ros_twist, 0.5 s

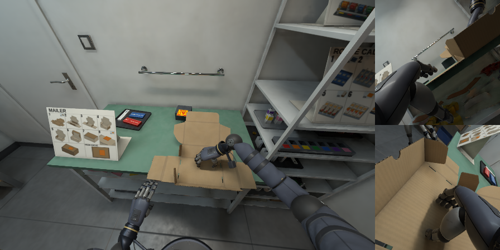R 503 -63 817, 1 0 -100, 0 100 0, 63, tips 15 7 124, 20 86 125, 4 85 125, -13 86 122, -28 88 109. L 345 192 781, 79 -14 -60, -59 11 -80, 96, tips 15 12 123, 21 -106 124, 4 -106 125, -12 -107 122, -28 -104 102. Base. Head 5 42. Camera 131 8 1441, 74 6 -67, 9 -100 0

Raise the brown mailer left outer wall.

right_twist: {linear: {x: 0.000, y: 0.000, z: 0.000}, angular: {x: 0.00, y: 0.00, z: 0.00}}
right_gripper: {position: 0.061}
right_thumb: {thumb_x: 0.000, thumb_y: 0.000, thumb_z: 0.000}
right_index: {index_x: 0.000, index_y: 0.000, index_z: 0.000}
right_middle: {middle_x: 0.000, middle_y: 0.000, middle_z: 0.000}
right_ring: {ring_x: 0.000, ring_y: 0.000, ring_z: 0.000}
right_little: {little_x: 0.000, little_y: 0.000, little_z: 0.000}
left_twist: {linear: {x: 0.079, y: 0.002, z: -0.110}, angular: {x: -0.08, y: -0.43, z: -0.01}}
left_gripper: {position: 0.096}
left_thumb: {thumb_x: 0.000, thumb_y: 0.000, thumb_z: 0.000}
left_index: {index_x: 0.000, index_y: 0.000, index_z: 0.000}
left_middle: {middle_x: 0.000, middle_y: 0.000, middle_z: 0.000}
left_ring: {ring_x: 0.000, ring_y: 0.000, ring_z: 0.000}
left_little: {little_x: 0.000, little_y: 0.000, little_z: 0.000}
cmd_vel: {linear: {x: 0.000, y: 0.000}, angular: {z: 0.000}}
head: {pan: 0.00, tilt: 0.00}
